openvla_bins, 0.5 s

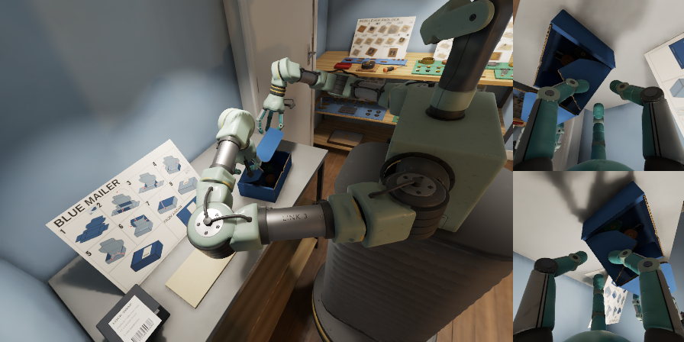R 47 -170 969, -22 87 45, -2 46 -89, 39, tips 0 -28 147, 23 12 146, -24 14 147. L -43 -19 812, 4 43 90, -66 69 -30, 38, tips 0 28 146, 23 -12 146, -24 -14 147. Base. Camera 677, -13 -75 -65

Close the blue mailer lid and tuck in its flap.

151 148 133 138 112 144 76 128 128 128 129 129 129 128 128 128 151 148 133 136 114 143 78 128 128 128 128 126 129 128 128 128 128 128 128
